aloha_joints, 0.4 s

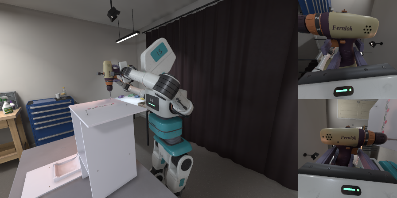R joints 114 67 -80 101 1 62 39, 357 -116 697, -13 99 1, -10 0 -99, 90. L joints 125 32 -87 112 3 7 44, 326 -162 714, 1 -100 8, 18 8 98, 47. Torso joints 398. Base. Camera 537 785 703, -41 -88 -22, -90 43 -3
[2.179, 0.553, -1.512, 1.949, 0.054, 0.126, 0.769, 0.37, 1.989, 1.170, -1.395, 1.756, 0.016, 1.089, 0.675, 0.70, 0.398, 0.000, 0.000, 0.000]

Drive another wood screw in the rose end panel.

[2.177, 0.543, -1.510, 1.934, 0.052, 0.126, 0.766, 0.29, 1.985, 1.168, -1.395, 1.742, 0.015, 1.101, 0.673, 0.70, 0.399, 0.000, 0.000, 0.000]
